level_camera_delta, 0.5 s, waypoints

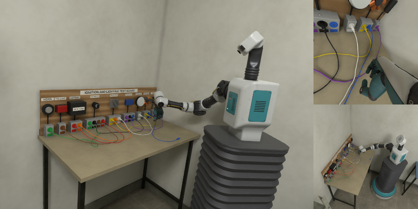R 46 487 1517, -3 97 -23, 15 23 96, 9, tips 17 29 106, 18 64 108, 6 43 74, -10 40 66, -21 39 59. Base. Camera 555, 3 22 97, 99 -12 0

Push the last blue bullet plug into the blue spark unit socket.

R560520448523442478501t500500500i500500500m500500500r500500500l500500499 B500500500
